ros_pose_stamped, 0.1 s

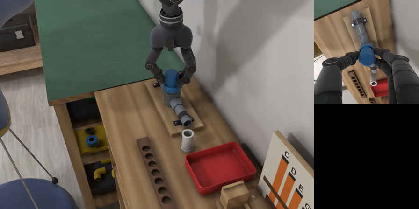R 604 -316 891, 0 0 -100, 80 -60 0, 31, tips 0 -28 176, 15 26 178, -15 25 178. Camera 152 -950 1466, 40 64 -66, 83 -56 -3
pose: {position: {x: 0.6038, y: -0.3159, z: 0.8910}, orientation: {x: -0.894, y: -0.448, z: -0.001, w: 0.000}}
gripper: {position: 0.0306}
thumb: {thumb_x: 0.0000, thumb_y: -0.0279, thumb_z: 0.1763}
index: {index_x: 0.0152, index_y: 0.0259, index_z: 0.1784}
middle: {middle_x: -0.0152, middle_y: 0.0246, middle_z: 0.1776}

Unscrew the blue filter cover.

pose: {position: {x: 0.6037, y: -0.3169, z: 0.8906}, orientation: {x: -0.925, y: -0.381, z: 0.000, w: 0.001}}
gripper: {position: 0.0333}
thumb: {thumb_x: 0.0000, thumb_y: -0.0299, thumb_z: 0.1763}
index: {index_x: 0.0152, index_y: 0.0279, index_z: 0.1784}
middle: {middle_x: -0.0152, middle_y: 0.0266, middle_z: 0.1776}
